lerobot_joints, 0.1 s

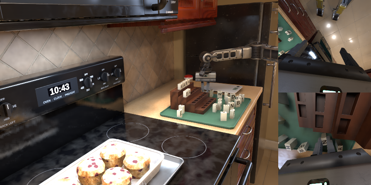R joints 84 95 -88 85 -89 87 -71, 321 -591 38, 0 0 -100, 87 -49 0, 15. L joints 127 14 -83 103 -51 96 -86, 280 -11 276, 0 0 -100, 0 100 0, 110. Torso joints 423. Camera 1006 612 470, -22 -93 -29, -97 25 -6
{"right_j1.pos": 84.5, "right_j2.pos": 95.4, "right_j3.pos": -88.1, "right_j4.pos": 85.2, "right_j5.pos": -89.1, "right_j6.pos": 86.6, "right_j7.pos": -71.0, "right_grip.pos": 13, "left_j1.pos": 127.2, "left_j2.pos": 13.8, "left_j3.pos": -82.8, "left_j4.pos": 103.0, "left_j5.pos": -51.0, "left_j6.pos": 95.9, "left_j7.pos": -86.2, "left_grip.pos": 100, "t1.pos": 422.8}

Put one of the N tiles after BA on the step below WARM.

{"right_j1.pos": 85.2, "right_j2.pos": 95.6, "right_j3.pos": -86.4, "right_j4.pos": 85.4, "right_j5.pos": -89.4, "right_j6.pos": 89.0, "right_j7.pos": -70.5, "right_grip.pos": 0, "left_j1.pos": 127.2, "left_j2.pos": 13.9, "left_j3.pos": -82.8, "left_j4.pos": 103.0, "left_j5.pos": -50.9, "left_j6.pos": 96.0, "left_j7.pos": -86.2, "left_grip.pos": 100, "t1.pos": 422.8}
